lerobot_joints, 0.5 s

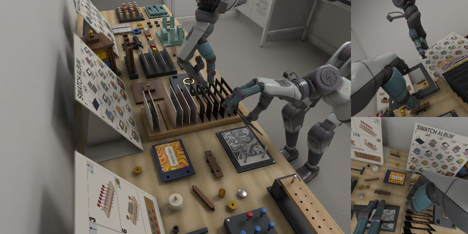R joints 111 13 -65 68 66 -96 78, 880 68 228, -32 36 -88, 82 -36 -45, 0, tips 21 47 152, 25 68 154, 9 55 80. L joints 60 43 -36 117 -2 -47 53, 826 178 159, 71 -11 -70, -69 10 -72, 97, tips 22 2 154, 29 -117 154, 6 -115 154. Torso joints 410. Base. Camera 1245 590 650, -33 -66 -67, -89 45 -1
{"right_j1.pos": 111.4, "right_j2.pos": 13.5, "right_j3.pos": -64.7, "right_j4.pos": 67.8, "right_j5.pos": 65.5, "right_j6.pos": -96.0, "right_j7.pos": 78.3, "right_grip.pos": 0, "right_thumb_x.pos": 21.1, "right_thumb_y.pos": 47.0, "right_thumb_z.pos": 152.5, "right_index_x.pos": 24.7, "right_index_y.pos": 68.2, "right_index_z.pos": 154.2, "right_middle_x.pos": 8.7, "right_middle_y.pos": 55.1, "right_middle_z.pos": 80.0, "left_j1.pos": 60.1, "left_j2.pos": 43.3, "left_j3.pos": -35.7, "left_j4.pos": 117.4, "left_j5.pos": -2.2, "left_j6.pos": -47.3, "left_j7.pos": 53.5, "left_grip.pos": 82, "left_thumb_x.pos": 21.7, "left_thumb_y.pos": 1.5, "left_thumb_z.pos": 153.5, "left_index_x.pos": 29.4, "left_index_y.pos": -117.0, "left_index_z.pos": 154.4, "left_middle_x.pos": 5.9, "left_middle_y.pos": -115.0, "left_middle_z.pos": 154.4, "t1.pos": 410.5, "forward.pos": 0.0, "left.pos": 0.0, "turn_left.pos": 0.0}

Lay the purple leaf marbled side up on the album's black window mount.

{"right_j1.pos": 105.5, "right_j2.pos": 28.8, "right_j3.pos": -68.2, "right_j4.pos": 87.7, "right_j5.pos": 50.7, "right_j6.pos": -83.1, "right_j7.pos": 81.4, "right_grip.pos": 0, "right_thumb_x.pos": 21.1, "right_thumb_y.pos": 45.0, "right_thumb_z.pos": 153.5, "right_index_x.pos": 24.3, "right_index_y.pos": 71.3, "right_index_z.pos": 154.8, "right_middle_x.pos": 8.7, "right_middle_y.pos": 54.3, "right_middle_z.pos": 92.8, "left_j1.pos": 70.8, "left_j2.pos": 47.6, "left_j3.pos": -41.8, "left_j4.pos": 115.5, "left_j5.pos": 25.2, "left_j6.pos": -60.1, "left_j7.pos": 45.6, "left_grip.pos": 69, "left_thumb_x.pos": 22.7, "left_thumb_y.pos": -11.3, "left_thumb_z.pos": 155.3, "left_index_x.pos": 29.8, "left_index_y.pos": -106.7, "left_index_z.pos": 155.4, "left_middle_x.pos": 5.9, "left_middle_y.pos": -113.9, "left_middle_z.pos": 154.5, "t1.pos": 410.8, "forward.pos": 0.1, "left.pos": -0.3, "turn_left.pos": 0.0}
